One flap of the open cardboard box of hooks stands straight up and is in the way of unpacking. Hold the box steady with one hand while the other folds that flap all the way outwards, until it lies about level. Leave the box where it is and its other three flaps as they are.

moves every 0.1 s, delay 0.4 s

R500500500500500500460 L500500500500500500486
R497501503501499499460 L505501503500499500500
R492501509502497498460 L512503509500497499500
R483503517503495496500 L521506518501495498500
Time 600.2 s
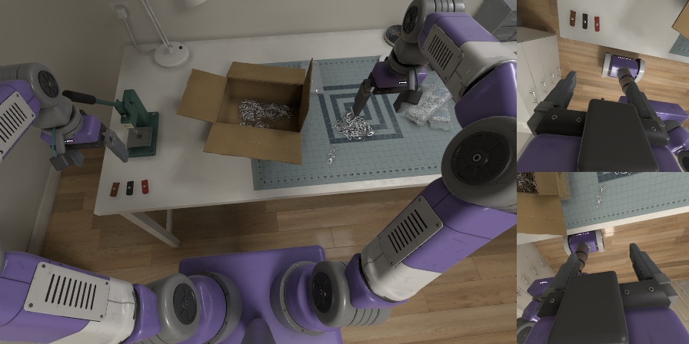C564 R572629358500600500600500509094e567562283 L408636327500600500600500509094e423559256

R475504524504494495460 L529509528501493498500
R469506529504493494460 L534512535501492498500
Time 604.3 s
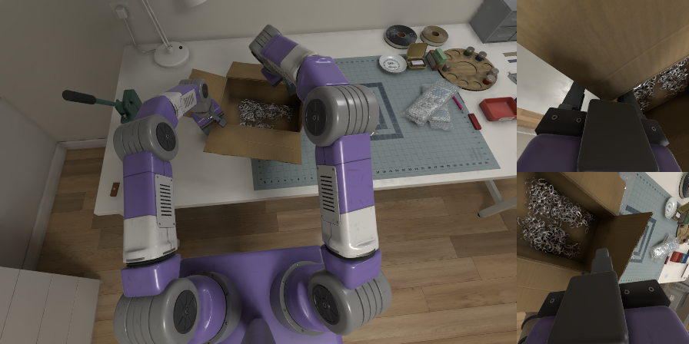C564 R523658410531587539576453545000e532587320 L461705396514598510579482558058e443612324

R507510503 L500500500500500500497
R508509503500499499500
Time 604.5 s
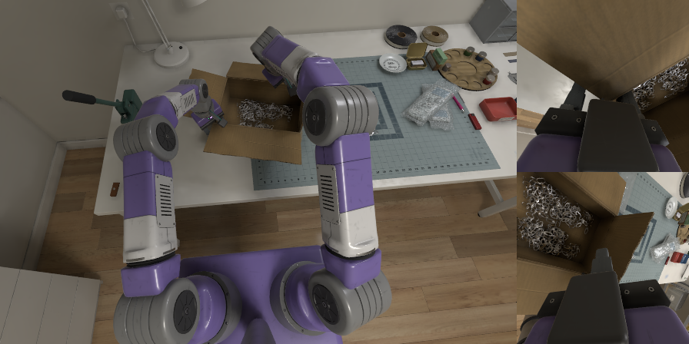C564 R524659411531587539576453545000e533587321 L461705396514598510579483558055e443612324

R509508502 L500500500500500500497
R510508502
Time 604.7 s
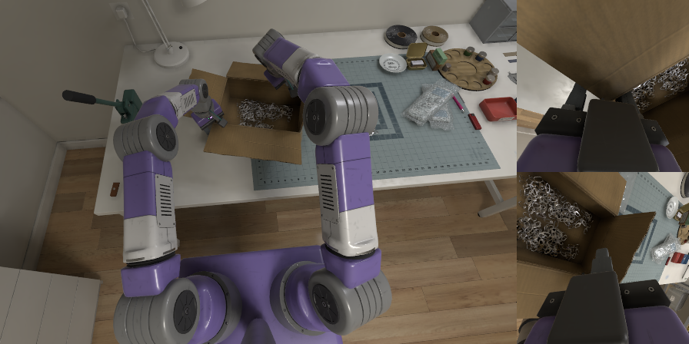C564 R526661412531587539576453545000e533588322 L461705396514598510579482558052e443612324

R511507501 L499500500500500500497
R512506501
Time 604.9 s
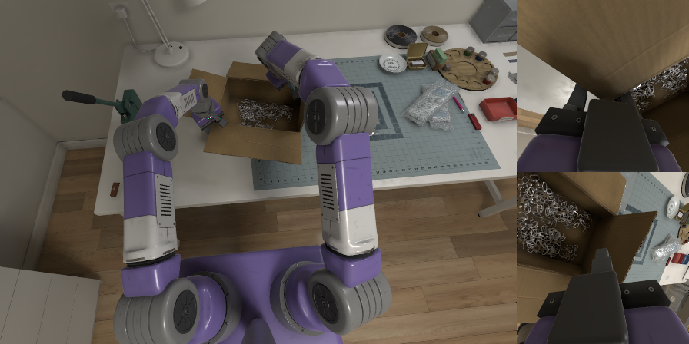C564 R527663412531587539575453545000e533589322 L461705396514598510579483558049e443612324

R513504500
R515503498
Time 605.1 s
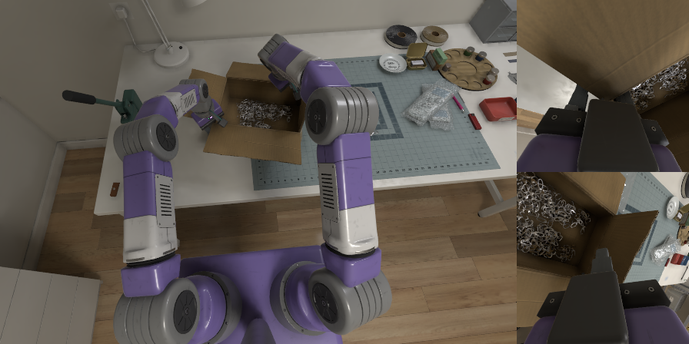C564 R530666413531586539575452546000e535590323 L461705396514598510579482558046e443612324

R517501498
R520500497 L500500500500499500497
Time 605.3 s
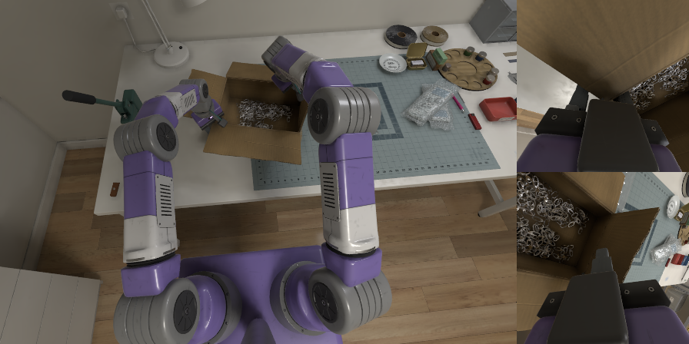C564 R532667413531586539575452546000e535590323 L461705396514599510579483558045e443612324

R525502497
R531506496
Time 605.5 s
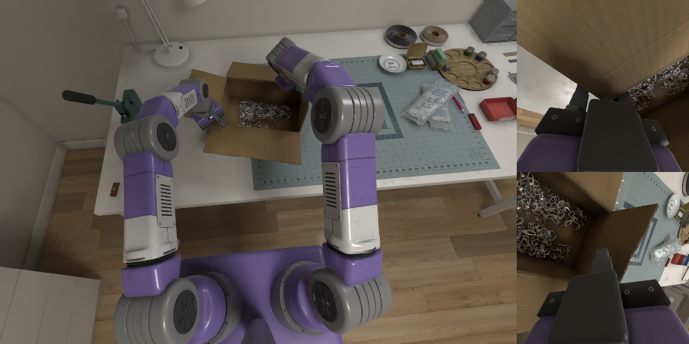C564 R534668413531587539575452546000e537590323 L461705396514599510580483558044e443612324

R532510495
R531514495
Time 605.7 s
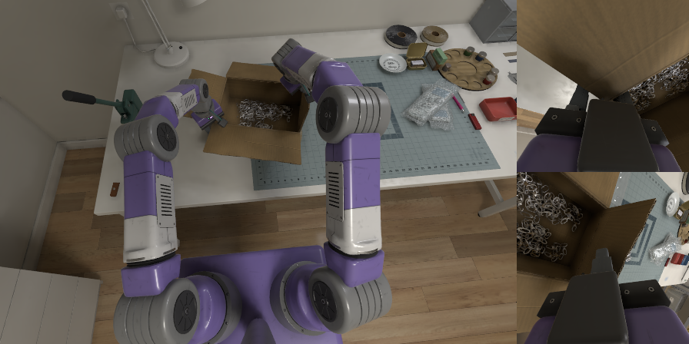C564 R538668412531587539575452546000e539589323 L460705396513599510580483558044e443612324

R528519496
R526522496
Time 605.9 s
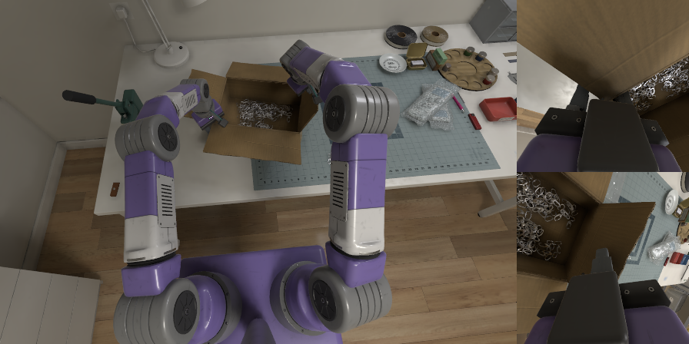C564 R546669411531586539575452546000e543588322 L461705396513599510580484558044e443612324

R522525496
R517526497
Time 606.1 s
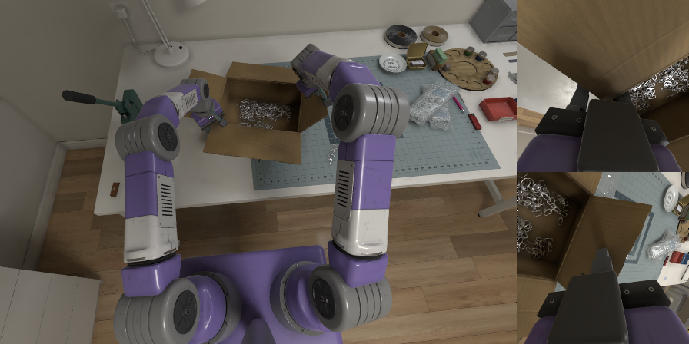C564 R551671410531587539575452546000e545588321 L460705396513599510580484558044e443612324

R512524498 L500500501
R507520499
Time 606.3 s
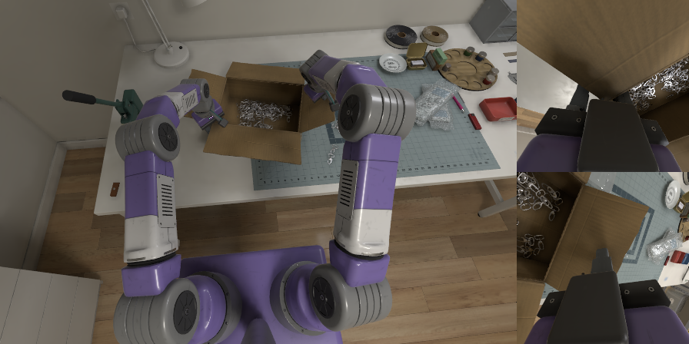C564 R557675410531587539575452546000e548588321 L461705396513599510580484558044e444612324

R504514500
R502510500
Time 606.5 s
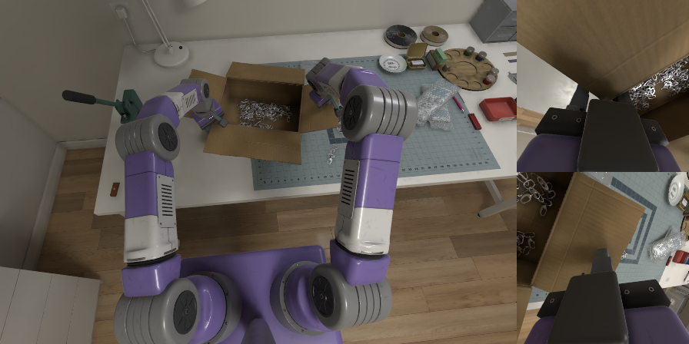C564 R562681409531587539575452546000e550590322 L460705396513599510580484558043e443612324

R501504500
hold
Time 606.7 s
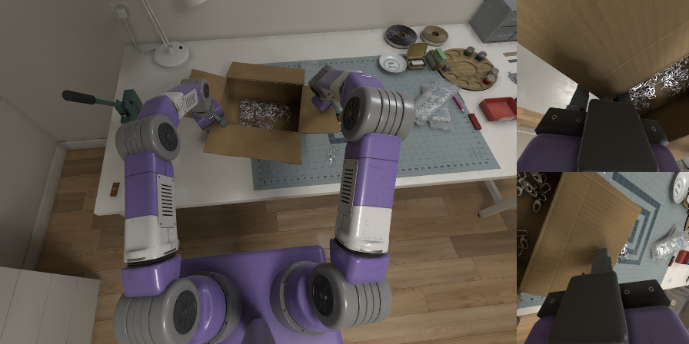C564 R564687409531586539575452546000e550593324 L460705396513599510580484558043e444613324

R500495500
R500490500
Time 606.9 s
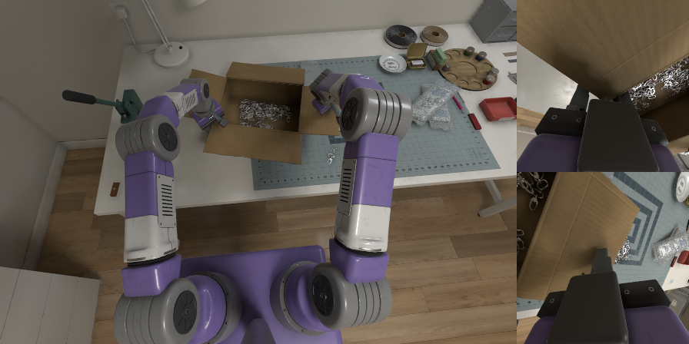C564 R565689409531586539575452546000e550594325 L461705396513599510580484558043e444613324

R499484500
R499482500
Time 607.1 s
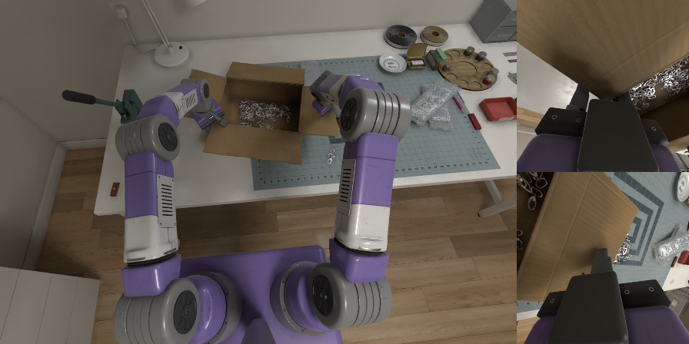C564 R565689408531586539575452546000e550594325 L460705396513599510580484558043e444613324

R500488501
hold
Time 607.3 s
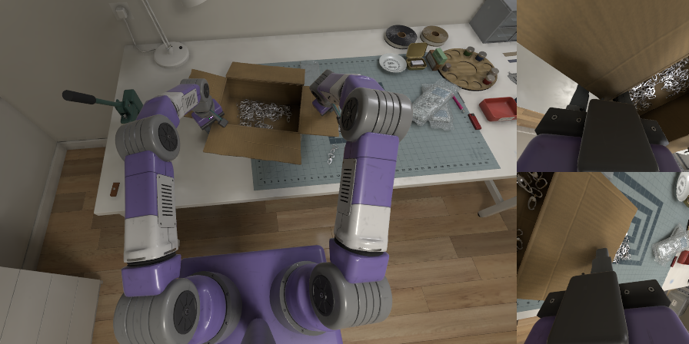C564 R565687408531586539575452546000e551593324 L460705396513599510580484558043e443613324

hold
hold
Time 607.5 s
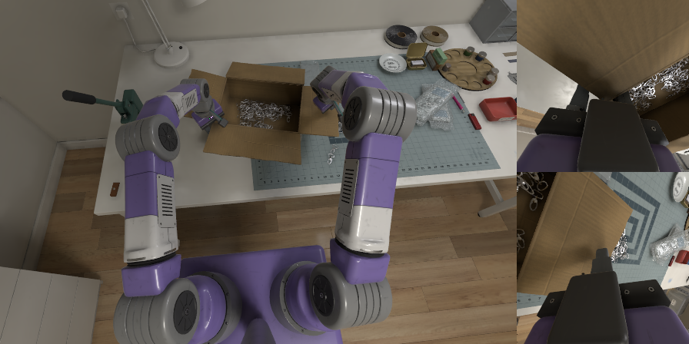C564 R565684408531586539575452546000e551592324 L460705396513599510580484558043e443613324

R499492500500500500540 L500500501500500498537
R499484499500500500540
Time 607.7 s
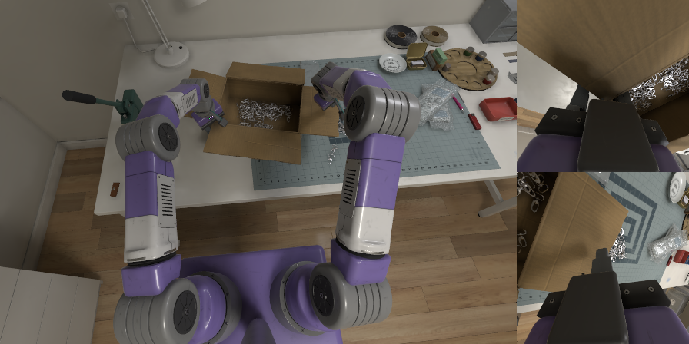C564 R565682409531586539575452546000e551591323 L461705396513599510580484558043e444613325

R497475498500500500540
R497470496500500500540
R496467494500500500540
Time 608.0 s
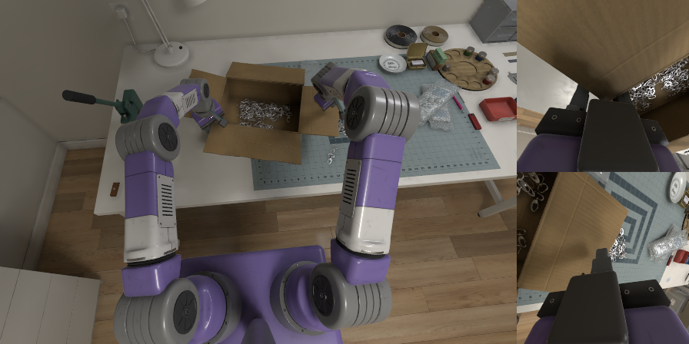C564 R565682409531586539575452546000e551591323 L460705396513599510580484558043e444613324

R495467493500500500540 L500498499
R494470493500500500529 L499490498
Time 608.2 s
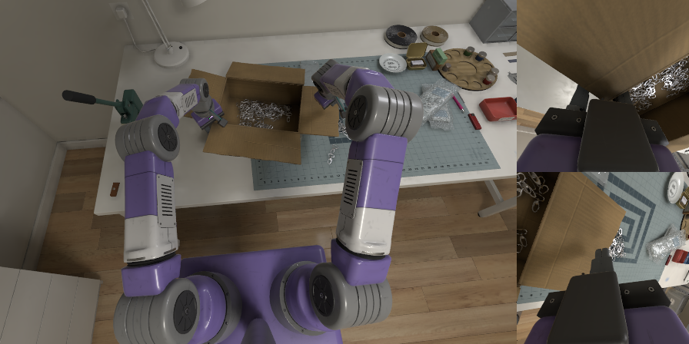C564 R565678408531586539575452546015e552588320 L461705396513599510580484558050e443613324

R494474493 L497479498
R495481494 L496466497
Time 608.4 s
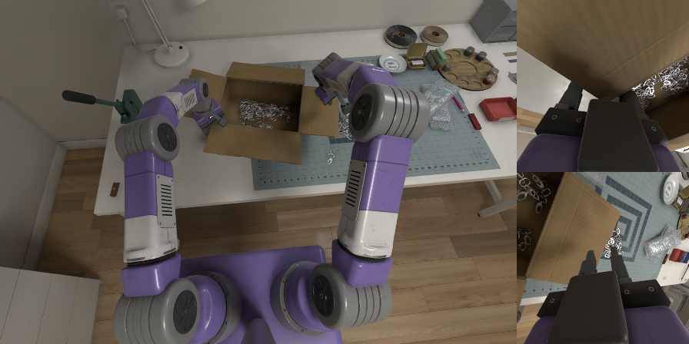C564 R564672408531586540575452546036e552586319 L461705396514599510580483558072e443613324

R497488496 L495457495
R499495498 L494453495
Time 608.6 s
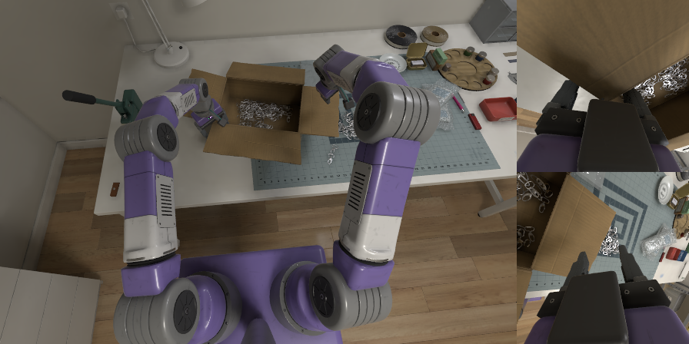C564 R563665406531586540575452546065e553582316 L461704396514599510579483558080e443613324

L494454496
L496465497
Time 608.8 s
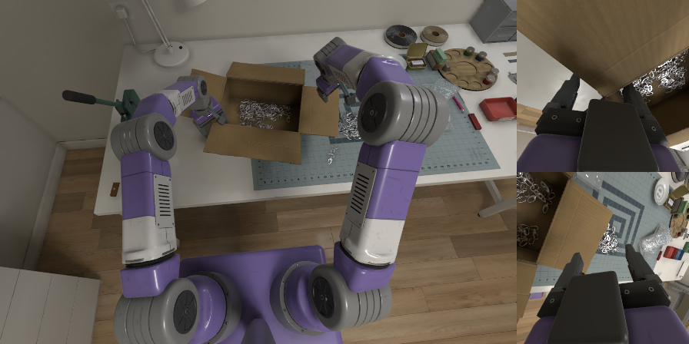C564 R562660404531586540575452546080e553579313 L460700396514598510579483558080e442610323

L497478498
L499490499
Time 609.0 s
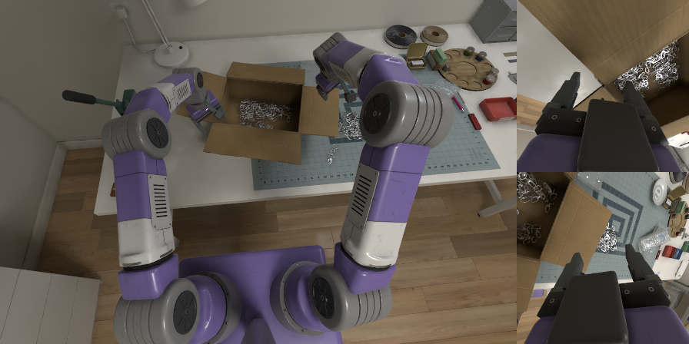C564 R561656404531586540575452546080e553577312 L458688395514598510579483558080e441600320

hold
hold
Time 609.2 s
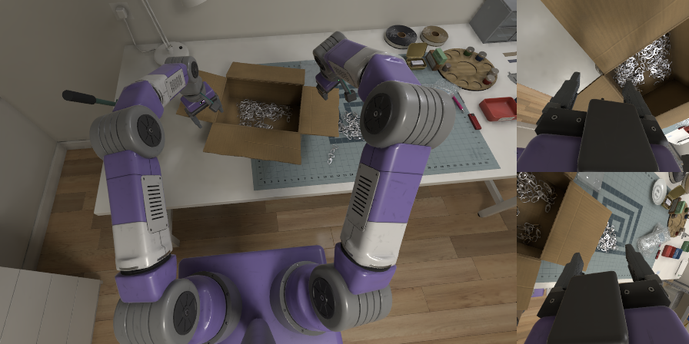C564 R561656403531586540575452546080e553577312 L457681394514598510579483558080e440598318

L500500500
hold
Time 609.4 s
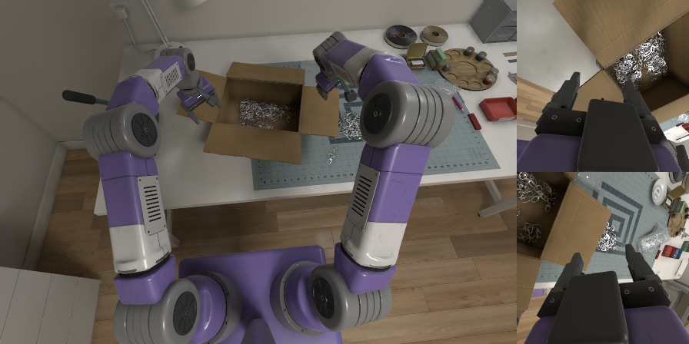C564 R561656403531586540575452546080e553577312 L457675394514598510579483558080e440595317

hold
hold
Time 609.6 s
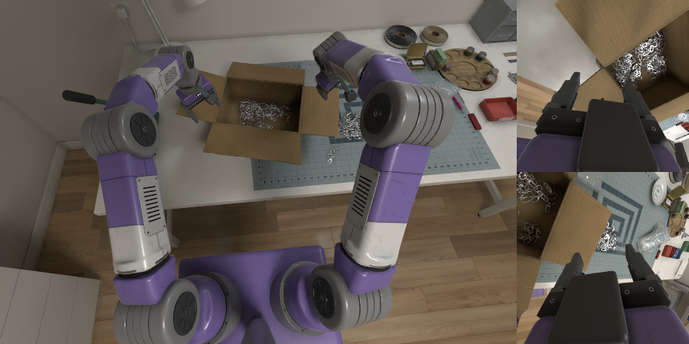C564 R561656403531586540575452546080e553577312 L457675393514598510579483558080e440595317

hold
hold
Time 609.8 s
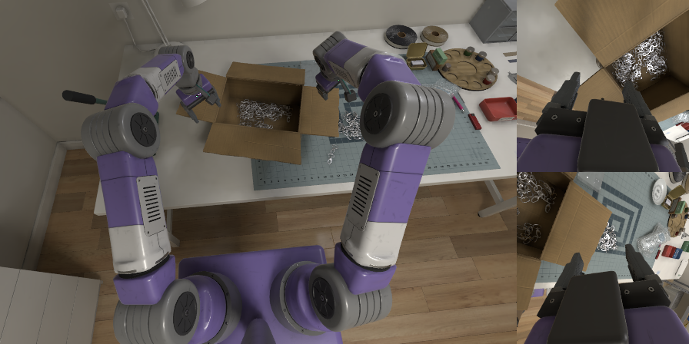C564 R561656403531586540575452546080e553577312 L457675393514598510579483558080e440595317

hold
hold
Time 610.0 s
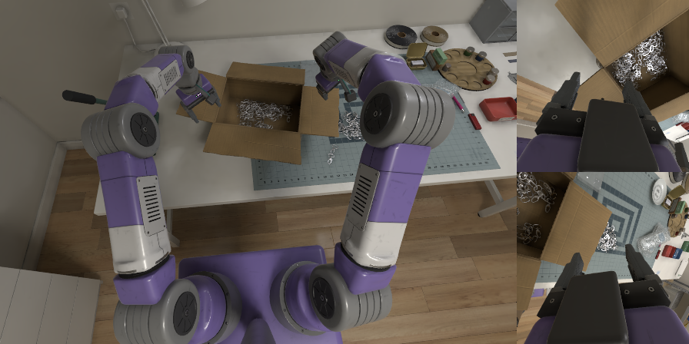C564 R561656403531586540575452546080e553577312 L457675393514598510579483558080e440595317

hold
hold
